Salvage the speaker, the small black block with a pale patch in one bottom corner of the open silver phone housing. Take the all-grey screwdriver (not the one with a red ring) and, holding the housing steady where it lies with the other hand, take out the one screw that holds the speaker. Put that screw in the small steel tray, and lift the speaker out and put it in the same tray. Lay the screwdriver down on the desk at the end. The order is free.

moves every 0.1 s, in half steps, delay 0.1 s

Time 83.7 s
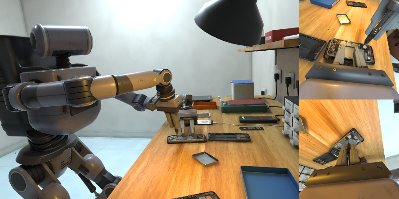C511 R519569458523595521428502570013e446519408 L530583460488549414401500514028e481560553

R497500506502608498500e508472515
R499500506500608498500
R501500506500608498500e519476548
R503502507500608498500
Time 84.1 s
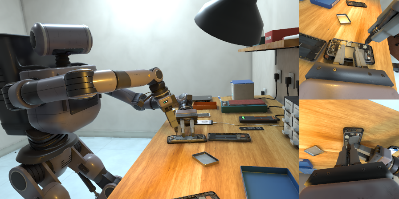C511 R518569459532595500497502600013e446514410 L530583460488549414401500515028e481559552

R503500505500608498500e523488571 L500516502
R503500505500608498500
R506500503500608498500 L500514502
R505502505500606498500
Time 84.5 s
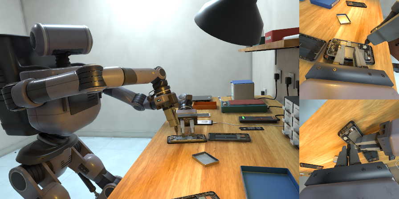C511 R519569460524594477568501574013e451512424 L530583460488549414401500514028e481559552

R504502503500596498500
R502502502500560498500
hold
hold
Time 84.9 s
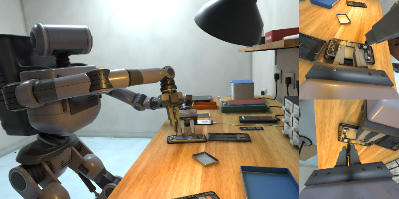C511 R520569460509594468596500527013e453516440 L530583460488549414401500514028e481559552

R502502498498500500500
R502506498
R500510500498500500500
R500512498
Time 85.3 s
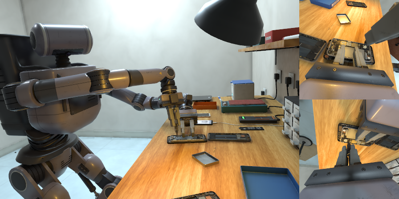C511 R520570460509594467596500527013e453516441 L530583461488549414401500514028e481559552

R500512498
R502508500
R500506500500494500500e499492494
R500506500500466500500
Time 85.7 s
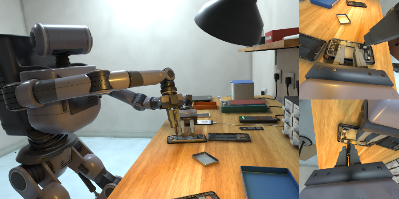C511 R520571460509594466596500527013e453517441 L530583461488549414401500514028e481559552

R500506498502436502500
R500506498501418504500
R498506498502414502500
R498506498500414502500e485490431
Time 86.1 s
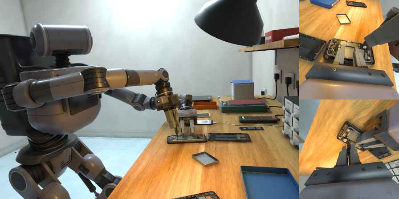C511 R519571460523594473575501566013e452514430 L530583461488549414401500514028e481560552

R499506496499414504500
R499504496499414504500
R499504494502414502500
R501504496499416504500
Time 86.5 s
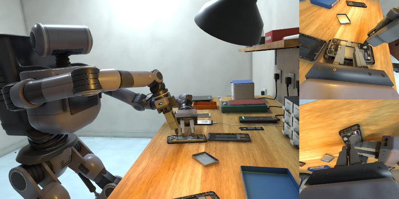C511 R519571459533594491523501597013e449513417 L530583460488549414401500515028e481559552

R501504496499416504500e484508463
R501504496499416504500
R501504494500416502500
R501504494500416502500
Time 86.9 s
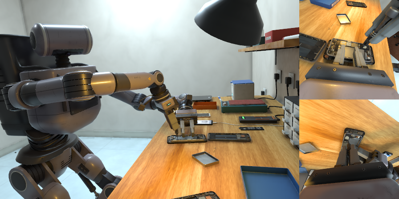C511 R519571459531594511463501593013e445515408 L530583460488549414401500514028e481559552

R503504494500416502500
R503504496497416504500
R505504497497416504500
R505504497498414502500
